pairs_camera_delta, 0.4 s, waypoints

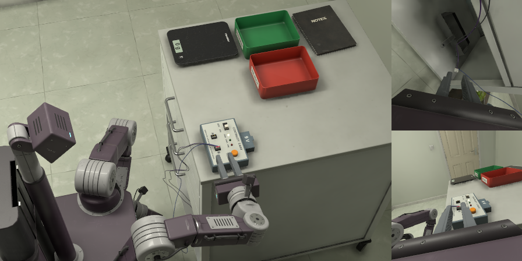R 81 80 1623, -22 -61 76, 97 -19 13, 23. L -76 355 2164, 79 39 48, 49 9 -87, 26. Camera 2083, -1 -60 -80

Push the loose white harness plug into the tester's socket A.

R: position x=+0 y=+0 z=+0 | L: position x=+14 y=+14 z=-15 grip=-3
